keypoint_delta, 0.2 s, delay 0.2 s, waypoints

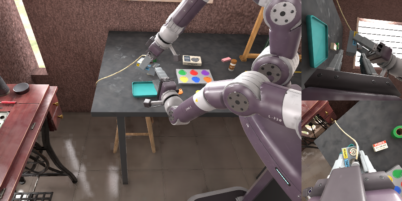R 5 521 786, -46 87 16, 43 6 90, 49. L 54 537 714, -32 -2 95, 10 -100 1, 52. Camera 660, 3 69 73, 100 -5 0

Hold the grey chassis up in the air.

R499499501506502506496500489 L501500500499500500499500501
